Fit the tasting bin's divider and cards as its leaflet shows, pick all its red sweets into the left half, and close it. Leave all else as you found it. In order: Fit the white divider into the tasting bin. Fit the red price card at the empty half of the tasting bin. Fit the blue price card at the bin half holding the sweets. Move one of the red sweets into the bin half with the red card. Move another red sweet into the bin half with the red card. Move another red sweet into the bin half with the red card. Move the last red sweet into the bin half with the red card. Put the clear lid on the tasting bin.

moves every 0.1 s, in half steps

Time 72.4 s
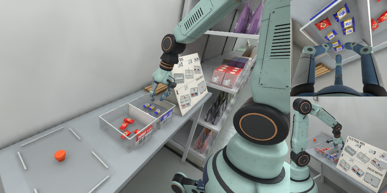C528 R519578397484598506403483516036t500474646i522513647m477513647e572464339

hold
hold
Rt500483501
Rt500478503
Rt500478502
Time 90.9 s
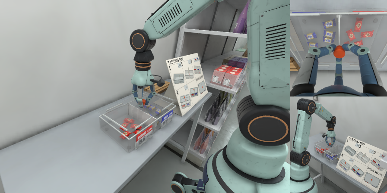C528 R502576377506600498405505470019t500484646i516509646m485510646e563466344

hold
R500498500
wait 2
R501506503501500498500m513489492
R502514504
R502516501501502498500
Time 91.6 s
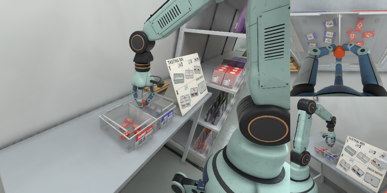C528 R502577377507600499405506470019t500484646i516509646m485510646e562467344

R500512500
R498508499
R495504497499500502500
R494504498501500506500
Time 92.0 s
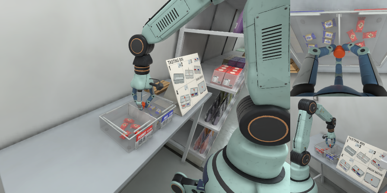C528 R502580377507600499405506471019t500484646i516509646m485509646e560467345

R496504502503500507500
R497504501504500505500
R498506499504500505500
R500508500
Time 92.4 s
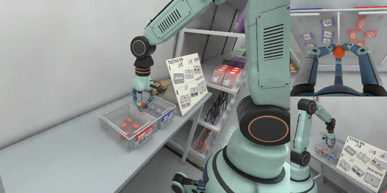C528 R501581377503600501404503471019t500483647i516508645m485509646e561467344

R500506500503500502500m512491493
R500504500502500501500
hold
hold
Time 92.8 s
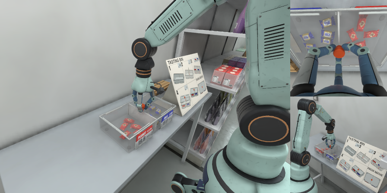C528 R502582377502600502404503471019t500484646i516509645m485509646e562467344

Rt500510496i490492495m509492495
R500496500t500503499i497497499m503497499
Rt500499500i501501500m499501500
R500496500t500497500i503502500m497502500
R500494500t500496499i504502499m496502499
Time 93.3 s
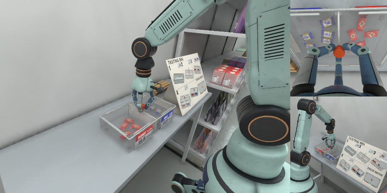C528 R502582377502600502404502471023t500481647i518510646m483510646e562467344

R500490500t500484499i513508500m487507500
R500476500t500483499i514508500m486508500
R500460500t500490500i508505501m492505501
R504438498t500499500i501501500m498501500
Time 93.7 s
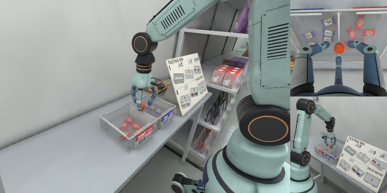C528 R502577377502600502404502471054t500465646i531517646m470517646e565466343

R512426493i498499500
R533424483i498499500
R556428469
R571434460
